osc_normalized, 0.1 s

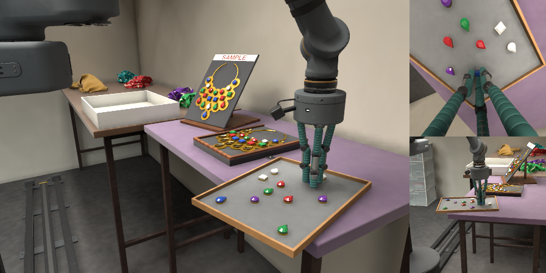R 607 -223 23, 2 1 -100, -29 96 0, 16. Camera 98 -652 325, 46 84 -30, 87 -49 -3

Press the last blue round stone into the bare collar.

[0.000, 0.000, 0.000, 0.000, 0.000, 0.000, 0.85]
